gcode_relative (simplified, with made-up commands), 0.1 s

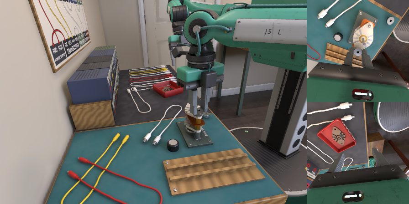R 494 -196 140, 7 26 -96, -96 29 1, 80. L 675 151 113, 0 1 -100, -100 7 0, 24. Base. Camera 956 490 359, -35 -82 -46, -90 43 -7

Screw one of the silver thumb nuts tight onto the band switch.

T2 G91 G1 X0.0 Y-0.1 Z0.0 A0.2 B0.1 C-12.2 S14.4
